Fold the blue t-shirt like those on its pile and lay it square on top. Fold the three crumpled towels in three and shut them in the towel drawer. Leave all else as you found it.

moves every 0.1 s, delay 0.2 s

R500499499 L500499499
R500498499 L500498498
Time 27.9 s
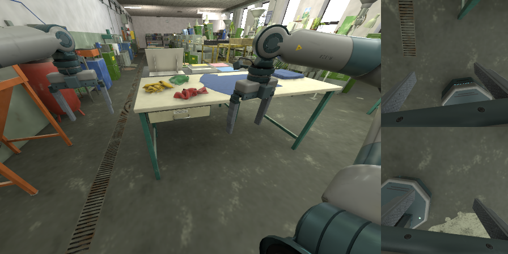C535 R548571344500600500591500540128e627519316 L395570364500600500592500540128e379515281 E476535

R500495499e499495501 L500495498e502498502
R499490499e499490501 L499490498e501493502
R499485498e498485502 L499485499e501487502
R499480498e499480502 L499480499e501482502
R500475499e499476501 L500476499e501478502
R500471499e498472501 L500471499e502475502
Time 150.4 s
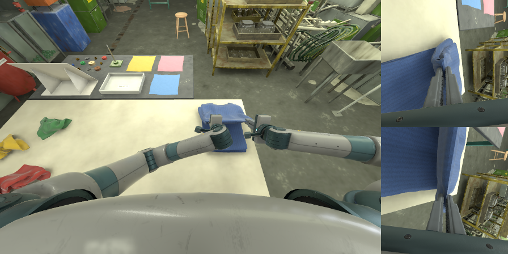C558 R579650350501566575501425566006e652580268 L527651351501566575501425566006e448639289 E500558

hold
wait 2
R499502495501500499500 L499503495501500500500
R499506491502500499500 L499506491502500500500e501508486
R499511486503500500500 L499511486503500500500e502514474
R499514482504500500500 L499514482503499500500e503518465
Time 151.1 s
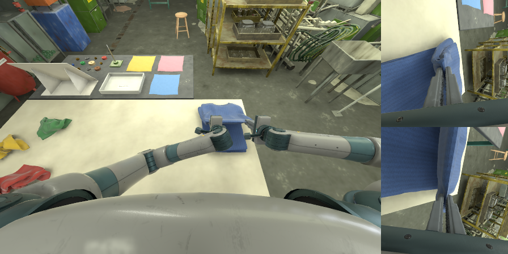C558 R579651349501566575501425566006e652580268 L527651350501566575501425566006e448640288 E500558

R499518479504500500500 L499518479504499500500e502519459
R499521477504500500500 L498522477504500500500e501519455
R498523477504500500500 L498524477505500500500e499518453
R498524478505500500500 L498525478505500500500e498516453
R499525478505500500500 L499525478506500500500e498513455
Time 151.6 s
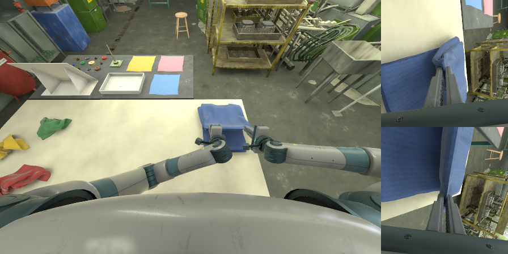C558 R579659342501562579501421562006e652584264 L527659343501562578500422562006e449647274 E500558

R500526479505500500500 L499525479506500500500e495510462
R499526480506500500500 L499526479506500500500e493508470
R499527481506500500500 L499526481506500500500e494507470
R498525482506500499500 L499525482505500500500e497506467
R499521484505500499500 L499521484505500500500e498505470
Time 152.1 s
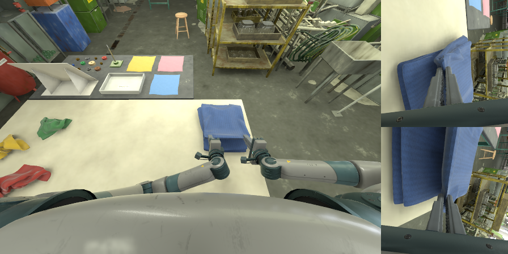C558 R579670334501556583501417556006e650592259 L527670334501556583500417556006e447653256 E500558

R499517487504500500500 L499517487504500500500e498503476
R499513490503500500500 L499513490504501500500e499502482
R499508493 L499508494e500501488
hold
hold
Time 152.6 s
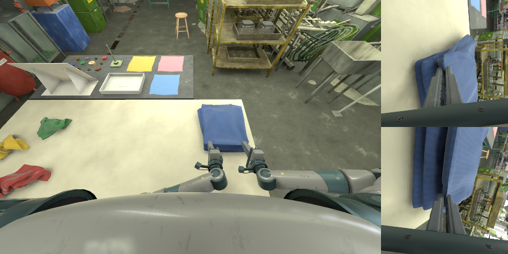C558 R579679328501551586501414551006e648599256 L527678329501551586501414551006e446655245 E500558

R499499499
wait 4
L499500500
hold
hold
L499499499
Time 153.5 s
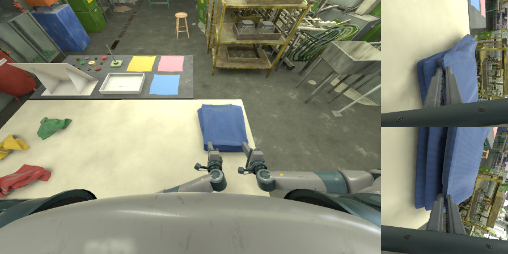C558 R579679328501550586501414550006e647600256 L527679329501550587501413550006e445655243 E500558

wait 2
R499500495502500500500 L498501495502499500500
R498502491504500500500 L498502491504500499500
R498504488506500500500 L498504488505500500500
R498503489506500500500 L498504488506500500500
R499503491505500500500 L499503491
L499503494
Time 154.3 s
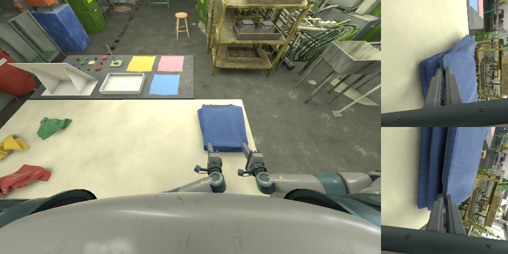C558 R578680326501547588501412547006e647601255 L526680327501547588501412547006e444655242 E500558

R499501497
hold
hold
hold
R499498499500500500516 L499499498499500500516
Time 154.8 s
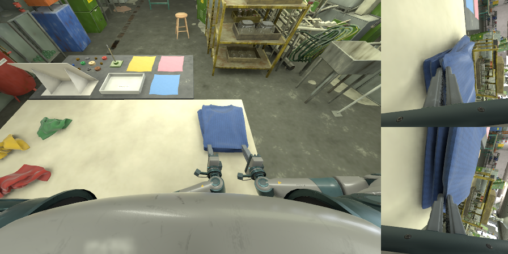C558 R578681324501544590501410544006e646603253 L526681325501543590501410543006e444655240 E500558

R499497499500500500520 L499498498499500500520
R499501495 L499500496
R499500494 L499502493499500500500
R499499488 L499502486
R499498481499500499500e502498496 L498502478498500500500e498501489
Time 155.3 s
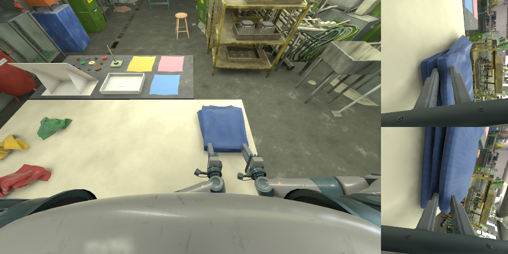C558 R578681324501543590501410543026e646603253 L526680325501543590500410543025e444655240 E500558

R499496475498500499500 L498501472496500500500e498501486
R499493473496500500500 L499498470494500500500e500501485
R500487476492500500500 L499491473490500500500
R500480481488500500500 L499482479487500500500
R499470491484500500500 L499470490484500500500
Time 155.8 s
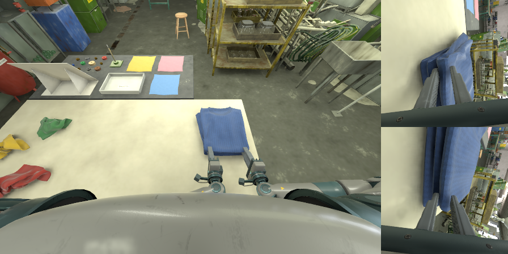C558 R578680317501546589500411546026e647602251 L526679318501545590500410545026e443655236 E500558

R499465499483500500500 L499465499482500500500e525497504
R498471502487500500500 L500472502487500500500
L500484502493500500500
hold
hold
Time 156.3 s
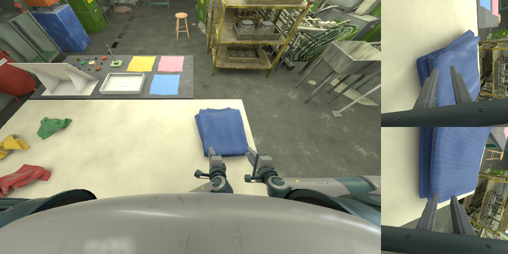C558 R578669313501563578501422563026e653590252 L526669314501563578500422563026e449655234 E500558

R499498499
hold
R499501497500500500496 L499501497500500500496
R498504493499500500500 L500504493499500500500
R497509488498500500494 L500509487498500500493
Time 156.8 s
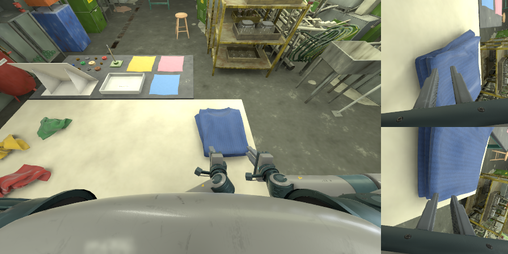C558 R578667313501564576501424564026e653589252 L526668314501564577501423564026e451655234 E500558

R496514483497500500500 L501514483497500500500
R496520483497500500493 L501519483497500500494
R496524485497500500500 L500524486496500500500e496500493
R497527490496500500500 L500528490496500500500e495500496
R498530494496500500500 L499530494496500500500e494501499
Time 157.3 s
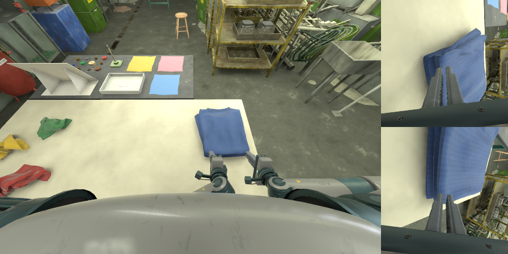C558 R577672308501567575501425567008e652592251 L526672309501566575501425566008e450654230 E500558

R499530497497500500492 L499530497497500500492e495501499
R499528498497500500500 L499528498498500500500e495501500
R499523499 L499523500498500500500
R499518501 L499518501
R499512505 L499512505
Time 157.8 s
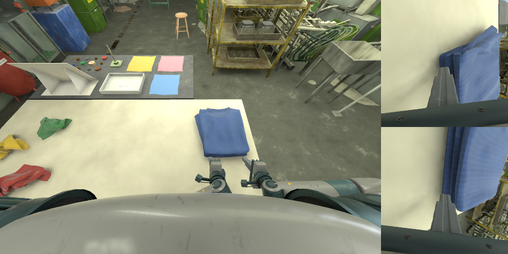C558 R577684306501570571501429570000e650597251 L526684307500570572501428570000e448655229 E500558

R500506510e498501508 L499507510
R499502514 L499503514
R499500516 L499501516
R499500515 L499499516
R499499514 L500499515
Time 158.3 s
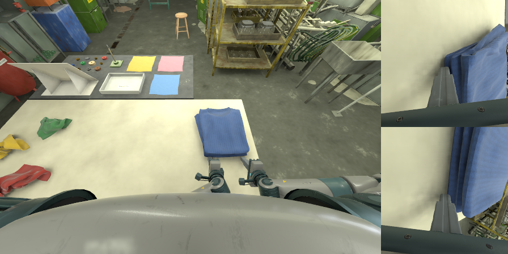C558 R577690309501571571501429571000e648599254 L526690310500571571501429571000e448655231 E500558

R499499514 L499499514e500499513
R499499513 L499499513
R499499511 L499500511
R499499508 L499500509
R499499505 L499501507
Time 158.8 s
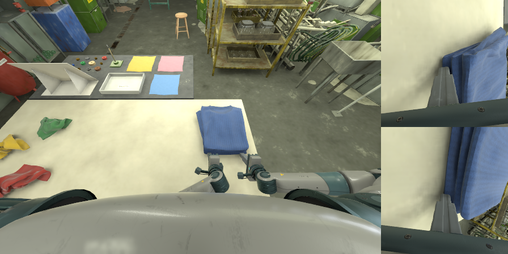C558 R577690315501571571501429571000e647599257 L526690316501571571501429571000e449655236 E500558

hold
R500498497 L499500498
R500497491 L499499491
R499491485 L499492485
R499481481 L499481481e500500490
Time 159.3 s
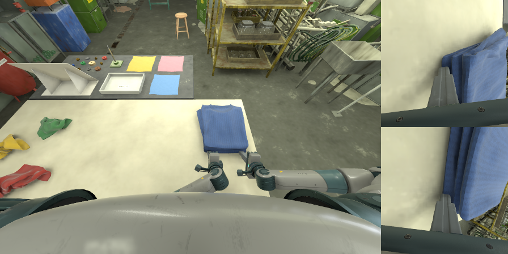C558 R577690318501571571501429571000e647599258 L527690318501571571501429571000e449655237 E500558

R499469483 L499469483e503500493
R499458490 L499459489e508499498
R499461496 L499462495e510499501
R499474499 L500474499
L499489500500500500500
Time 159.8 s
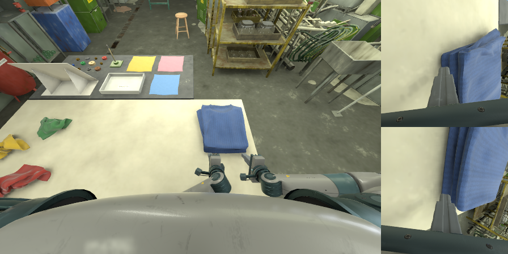C558 R577681312501571571501429571000e650595255 L526681313501571571501429571000e449655234 E500558

hold
L499499499
R499499499
hold
L499499499
R499500500
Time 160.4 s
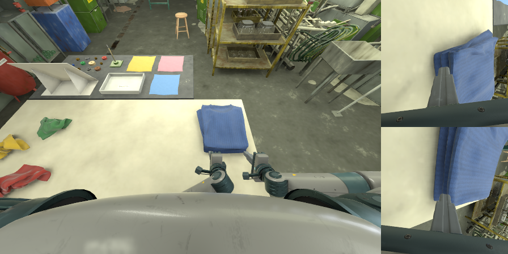C558 R577675311501571571501429571000e652592254 L526675312501571570501430571000e451654234 E500558

hold
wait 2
L492495503499504501500
L483491508498508502510
L472487515496513504507
L464484520495516505506e461501531
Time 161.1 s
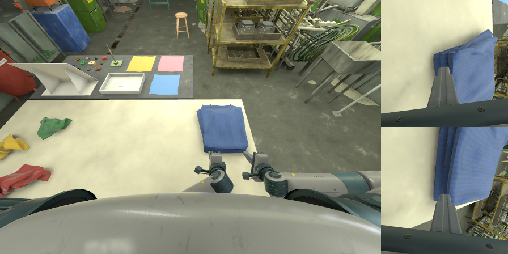C558 R576675312501571571501429571000e651592254 L525675313502571570503430571000e450655235 E500558

L462483523494519505500e457499539
L463484524494520505500e456496542
L466486525493520506500e459493543
R500499499 L470489526494520506504e461490544
L475492527495520504500e461488542
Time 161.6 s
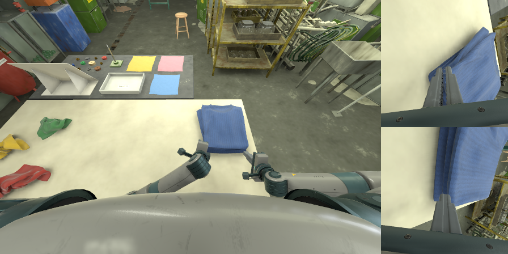C558 R577675312501571571501429571000e652592254 L512669322513577562526437573007e435655247 E500558

L480496528497521502500e459486538
L483498530499521499500e455484533
L486500531501521497503e452481528
L487501531502521496500e451479525
L488501531503521495500e452477524
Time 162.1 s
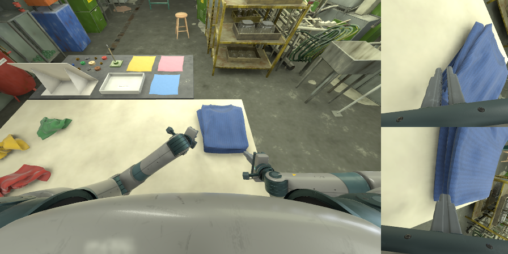C558 R577675312501571571501429571000e652592254 L502666334527581552550442564014e418650263 E500558

L489502532503521494500e454475525
L490503532503521494504
L490503533503522494500
L491504533503522494500
L491504534503522494500
